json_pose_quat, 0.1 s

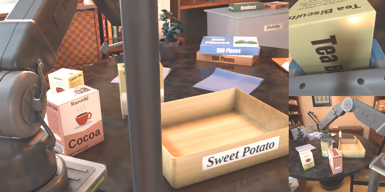R 562 60 882, 0 0 -100, 85 53 0, 69. Camera -286 -339 1224, 83 38 -40, 40 -92 -5
{"arm": {"position": [0.562, 0.060, 0.882], "rotation": [0.001, -0.486, -0.874, 0.000], "gripper": 0.069}}

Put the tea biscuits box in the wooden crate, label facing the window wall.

{"arm": {"position": [0.562, 0.060, 0.884], "rotation": [0.000, -0.486, -0.874, 0.000], "gripper": 0.061}}
